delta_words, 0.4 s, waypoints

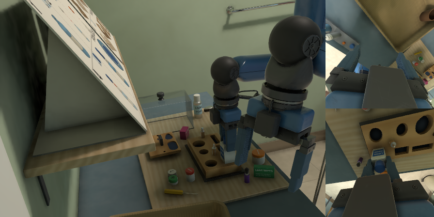R 130 514 843, 0 100 0, -20 0 98, 33. L 140 358 487, -20 98 -6, -69 -9 72, 94. Base. Camera 1412, -5 41 91, 99 12 0

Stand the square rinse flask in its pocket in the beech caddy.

R down 1 open 15 L right 0 B500500500
